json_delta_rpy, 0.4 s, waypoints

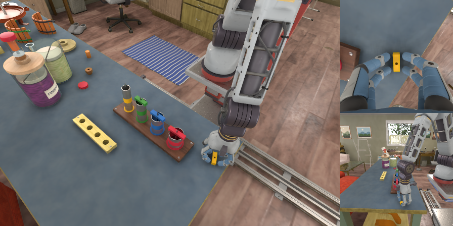R 669 225 19, 0 0 -100, -40 92 0, 25, tips 18 -21 146, 18 21 146, -18 21 147, -18 -21 146. Camera 1034 262 623, -52 -37 -77, -64 77 6

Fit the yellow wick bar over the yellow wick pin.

{"arm": {"position": {"x": -0.2, "y": 0.1, "z": -0.2}, "grip": 0.13, "thumb": {"thumb_x": 0.0, "thumb_y": 5.5, "thumb_z": 0.0}, "index": {"index_x": 0.0, "index_y": -4.0, "index_z": 0.0}, "middle": {"middle_x": 0.0, "middle_y": -6.1, "middle_z": 0.0}, "ring": {"ring_x": 0.0, "ring_y": 5.1, "ring_z": 0.0}}}
